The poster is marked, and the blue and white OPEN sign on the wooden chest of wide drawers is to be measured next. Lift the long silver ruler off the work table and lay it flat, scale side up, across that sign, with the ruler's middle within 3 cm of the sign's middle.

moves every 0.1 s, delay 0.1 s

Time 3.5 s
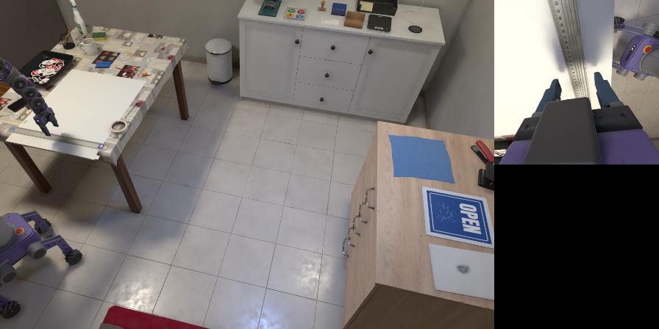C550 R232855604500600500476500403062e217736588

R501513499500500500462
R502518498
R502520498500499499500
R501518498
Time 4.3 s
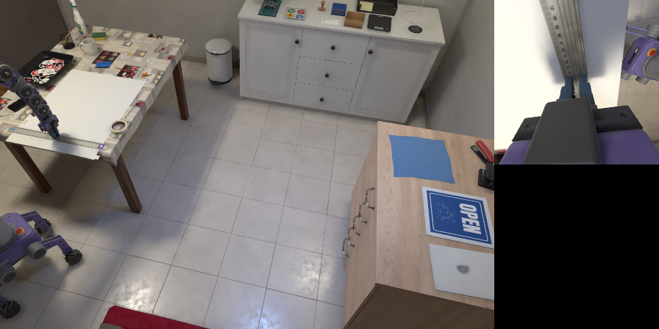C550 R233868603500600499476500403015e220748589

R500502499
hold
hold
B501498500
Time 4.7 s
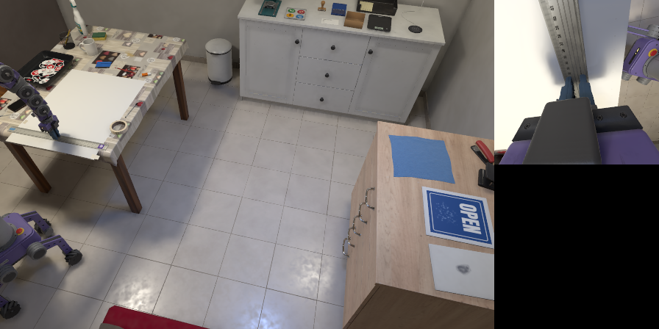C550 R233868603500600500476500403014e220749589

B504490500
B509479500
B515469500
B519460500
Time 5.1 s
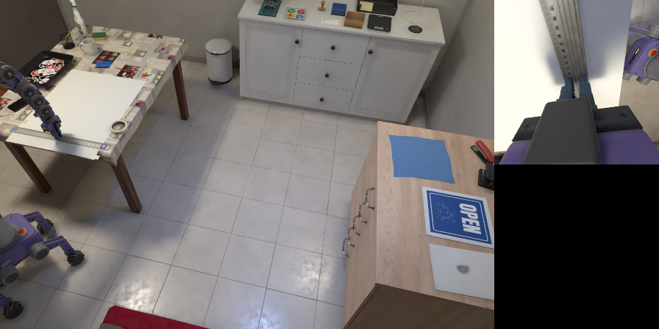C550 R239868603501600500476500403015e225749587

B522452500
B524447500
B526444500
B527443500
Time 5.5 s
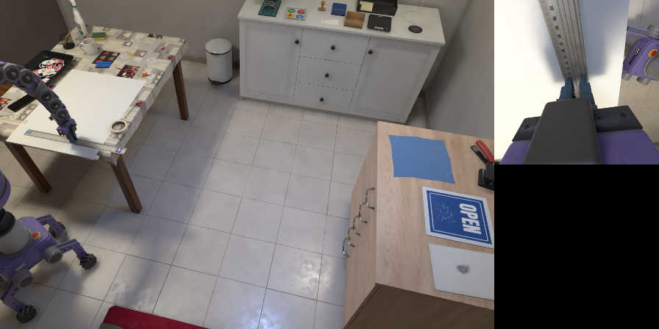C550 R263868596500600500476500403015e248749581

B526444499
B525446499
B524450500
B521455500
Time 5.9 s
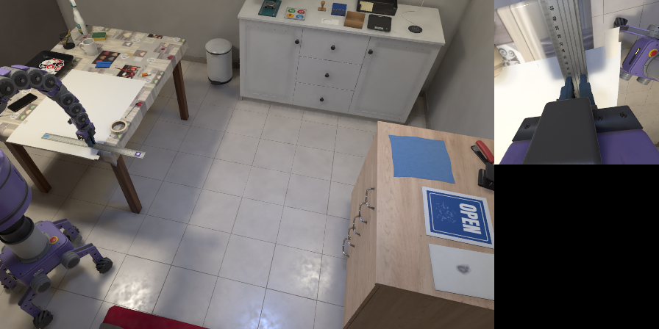C550 R290868589500600500476500403015e274749575

B517462500
B513472500
B509482500
hold
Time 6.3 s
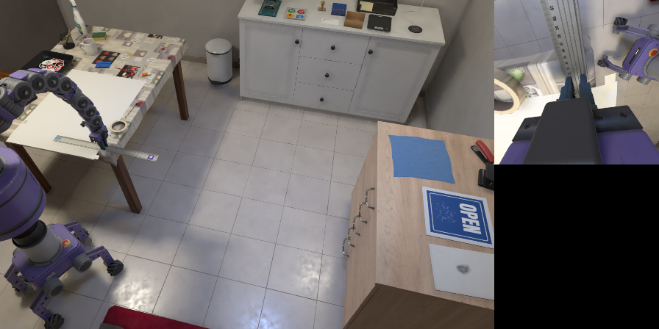C550 R307868584500600500476500403015e292749571

hold
hold
hold
hold
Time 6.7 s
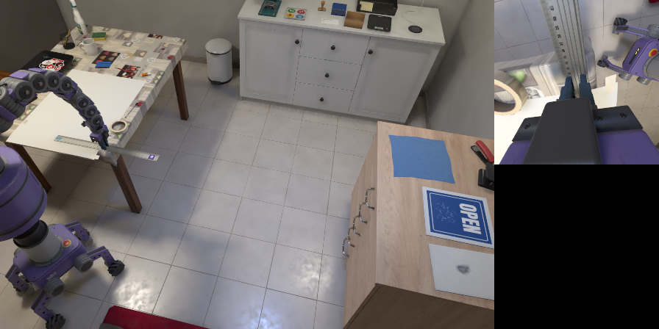C550 R307868585500600500476500403014e293749571

hold
R501499499 B500500500
R501498498
R502496498
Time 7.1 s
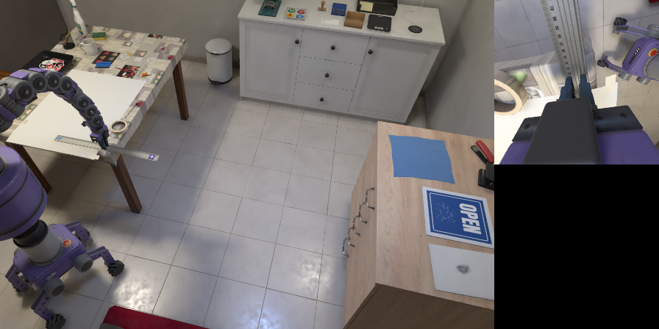C550 R307868585500600500476500403015e294749570

R505494498500500500540
R511493497500500500540
R517494495501500500540
R523496494501500500536
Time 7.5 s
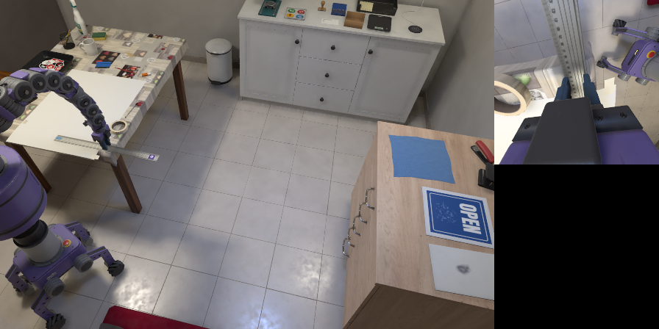C550 R311866584500600500476500403031e296747569

R524498493
R521501494
R515504494
R508506496
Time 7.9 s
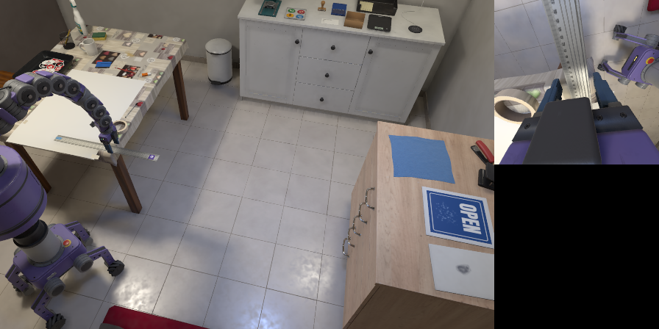C550 R321867582500600500476500403063e303748565

R503506499
R500505500
R500502500
hold
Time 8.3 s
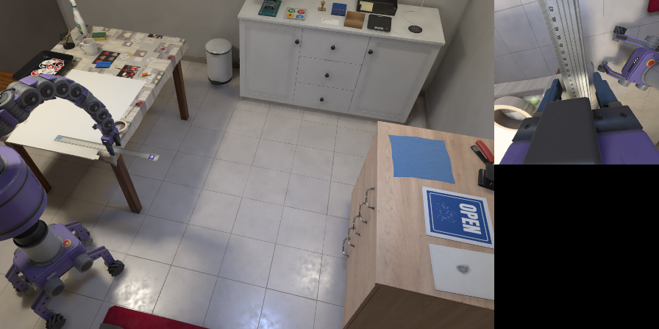C550 R322870581500600500476500403063e306752564

hold
R500499499500500500463
hold
hold
R499498500
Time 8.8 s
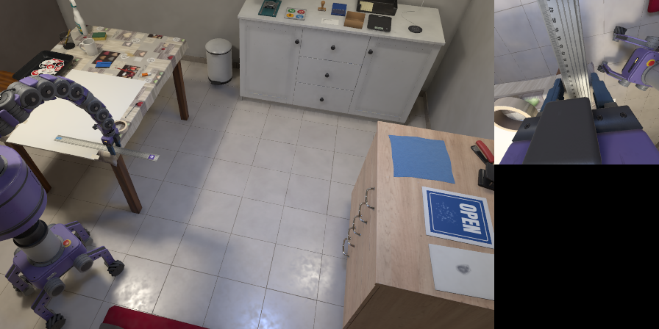C550 R322870581500600500476500403050e306752564

hold
hold
hold
hold
R500494499
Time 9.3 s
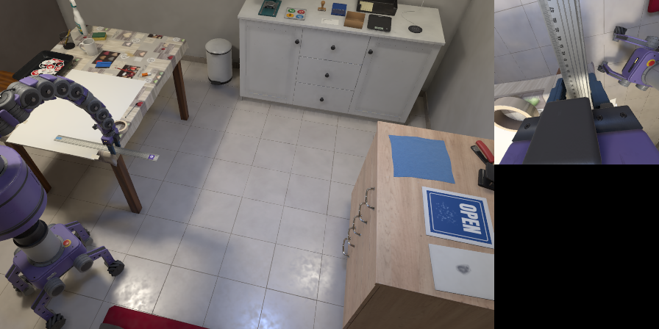C550 R322870581500600500476500403046e306752564

R500489499
R501481500
R504474502500502500500
R510470505500505500500
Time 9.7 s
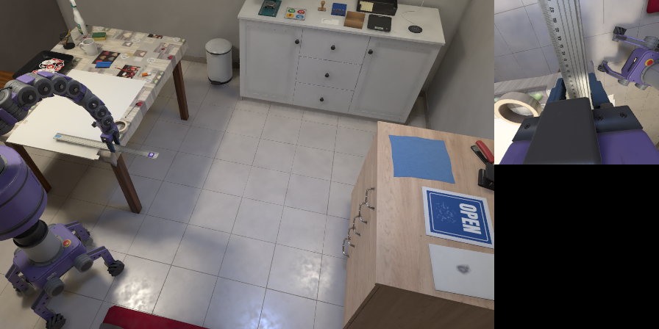C550 R323864582500600500476500403046e305748564

R518469509500508501500
R527469513500511501500
R533469516500514500500
R535470517500516500500
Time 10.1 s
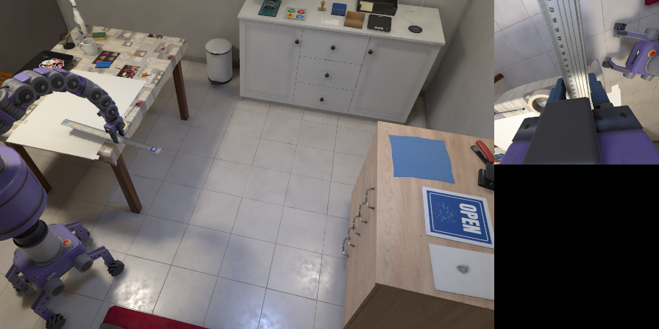C550 R332851586499600500462500408046e308739562

R537471518500516500500
R537471518500515500500
R535472518500515500500
R532474517501514499500
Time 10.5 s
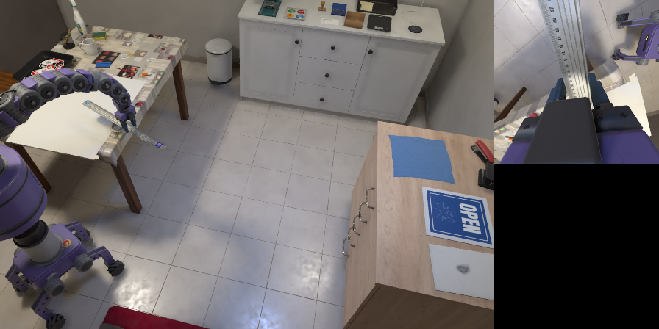C550 R348838595499600499440499420046e316737561

R527478514501512499500
R518484509500508500500
R512489506500505500500
R504495502
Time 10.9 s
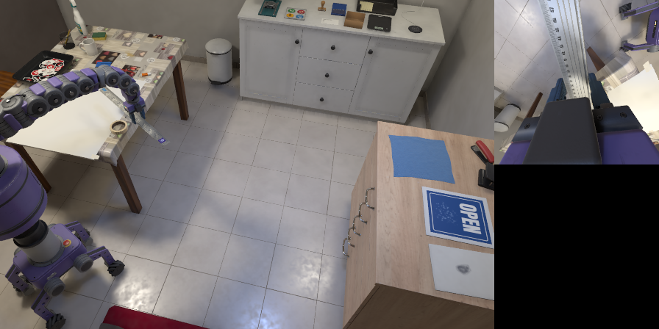C550 R359830600499600499428499431046e322741562

hold
R499498499
hold
R499498499501500500500
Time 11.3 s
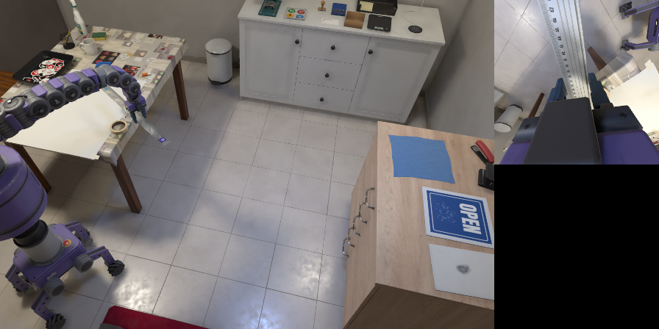C550 R360830601500600500427500431046e322742562

B504499494
B512498484
B520496473
R501500500 B528494462
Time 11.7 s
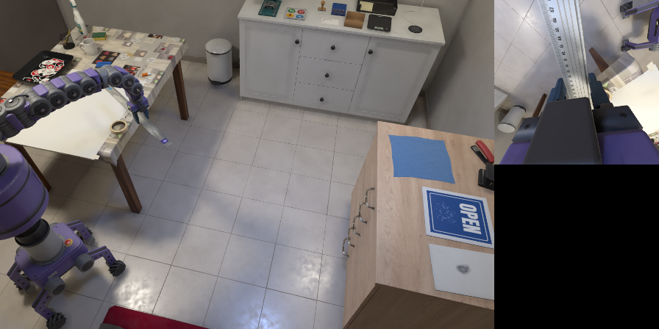C550 R366830598500600500425500434046e326742561

B535492452
B542491443
B546490437
B550488431
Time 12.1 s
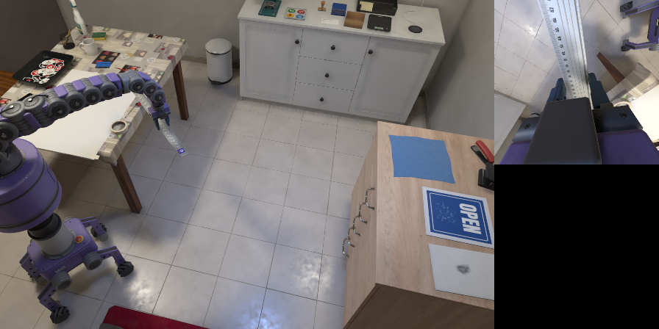C550 R398830585500600500416500446046e350742555

B554487426
B555487424
B556486423
B555486424
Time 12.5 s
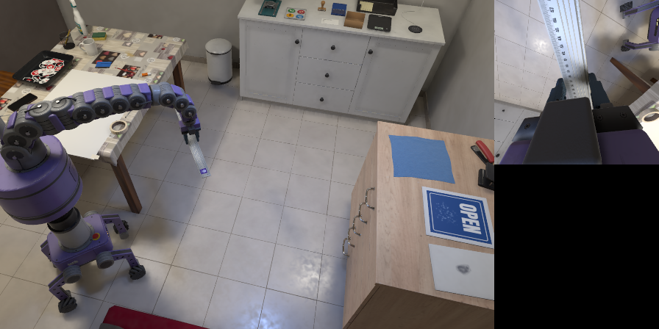C550 R439830557500600500406500467046e385742539

B553487427
B550488431
B545489438
B540491445
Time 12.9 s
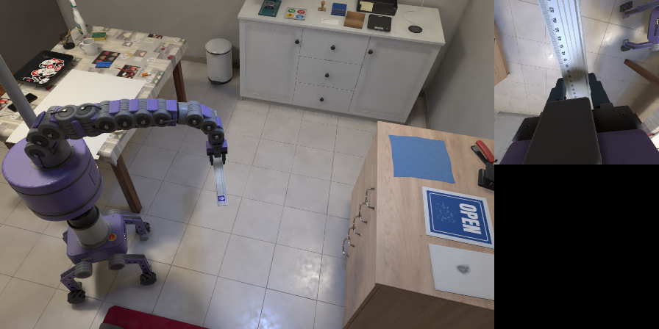C550 R472830521500600500401500488046e415742515

B534493453
B526495463
B519496474
B511498486
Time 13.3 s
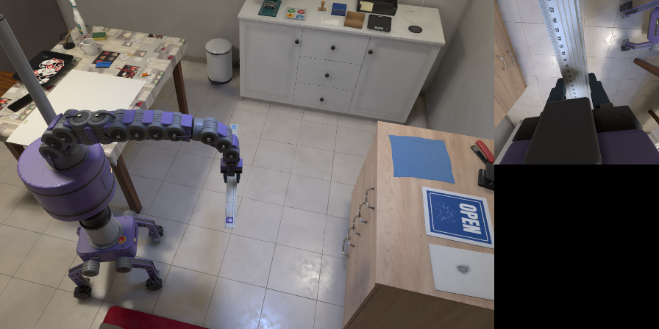C550 R487830497500600500400500502046e432741497

hold
hold
hold
hold
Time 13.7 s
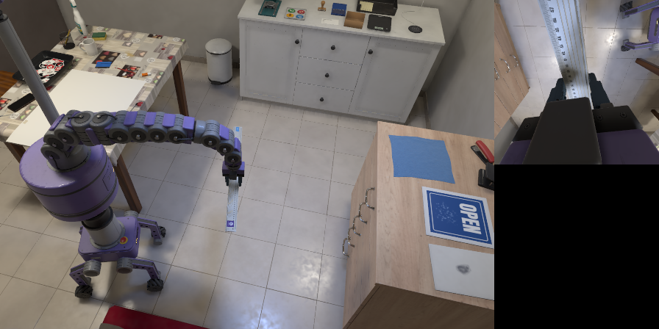C550 R488830494500600500400500503046e435741494

hold
hold
hold
B502500500
B505500499
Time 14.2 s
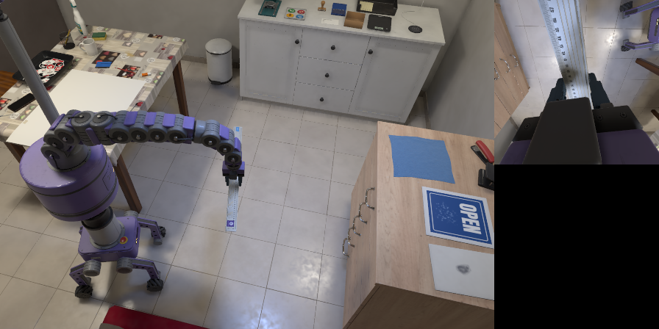C550 R489830494500600500400500503046e435742494

B510500499
B515500498
B520500498
B524500497
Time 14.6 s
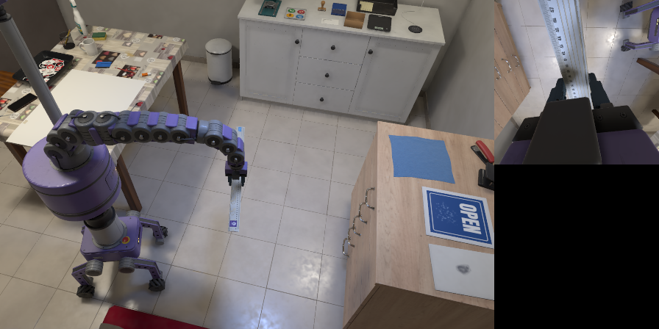C550 R493830494500600500400500504046e439742493

B528499497
B532499496
B537499496
B541499495
